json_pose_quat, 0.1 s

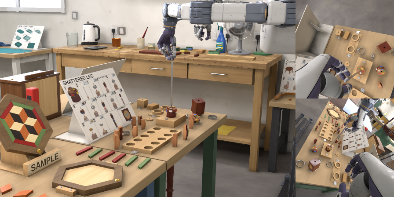R 401 -330 369, 1 0 -100, 62 78 0, 16, tips 17 25 106, 17 69 108, 7 43 74, -10 40 66, -22 39 60. L 547 -31 320, -26 36 -90, -53 72 44, 16, tips 15 -31 125, 24 -62 126, 6 -62 126, -10 -40 66, -21 -39 59. Base. Camera 386 1975 587, 14 -96 -23, -99 -14 0
{"right": {"position": [0.401, -0.330, 0.369], "rotation": [0.003, 0.329, 0.944, 0.000], "gripper": 0.016, "thumb": [0.017, 0.025, 0.106], "index": [0.017, 0.069, 0.108], "middle": [0.007, 0.043, 0.074], "ring": [-0.010, 0.040, 0.066], "little": [-0.022, 0.039, 0.060]}, "left": {"position": [0.547, -0.031, 0.320], "rotation": [0.070, 0.302, -0.926, -0.216], "gripper": 0.016, "thumb": [0.015, -0.031, 0.125], "index": [0.024, -0.062, 0.126], "middle": [0.006, -0.062, 0.126], "ring": [-0.010, -0.040, 0.066], "little": [-0.021, -0.039, 0.059]}, "base": [0.000, 0.000, 0.000]}

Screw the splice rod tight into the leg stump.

{"right": {"gripper": 0.017, "thumb": [0.017, 0.024, 0.106], "middle": [0.007, 0.043, 0.075], "little": [-0.021, 0.039, 0.060]}, "left": {"position": [0.547, -0.032, 0.320], "rotation": [0.122, 0.524, -0.821, -0.192], "gripper": 0.017, "index": [0.024, -0.063, 0.126]}}
